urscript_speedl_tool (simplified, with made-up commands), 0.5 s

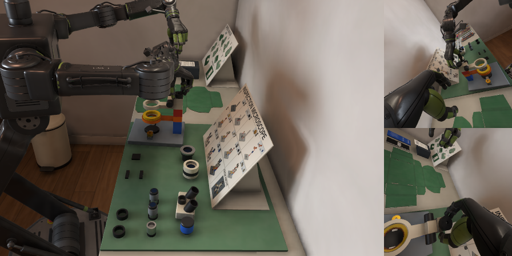R -20 563 1129, 0 100 -2, 64 1 77, 43, tips 15 18 125, 23 76 126, 6 76 126, -9 40 66, -21 39 59. L -49 464 1366, 7 98 -17, -37 18 91, 51, tips 15 -14 124, 24 -80 125, 6 -80 125, -10 -41 66, -21 -39 59. Base. Camera 778, 3 54 84, 100 -6 0

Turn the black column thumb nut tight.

right: speedl(in_tool([0.001, 0.001, -0.001, 0.00, 0.00, -1.48]), a=5)
right: rq_move(141)
right: set_thumb([0.000, 0.000, 0.000])
right: set_index([0.000, 0.000, 0.000])
right: set_middle([0.000, 0.000, 0.000])
right: set_ring([0.000, 0.000, 0.000])
right: set_little([0.000, 0.000, 0.000])
left: speedl(in_tool([0.000, 0.001, 0.000, 0.00, 0.00, 0.00]), a=5)
left: rq_move(120)
left: set_thumb([0.000, 0.000, 0.000])
left: set_index([0.000, 0.000, 0.000])
left: set_middle([0.000, 0.000, 0.000])
left: set_ring([0.000, 0.000, 0.000])
left: set_little([0.000, 0.000, 0.000])
set_base([0.000, 0.000, 0.000])
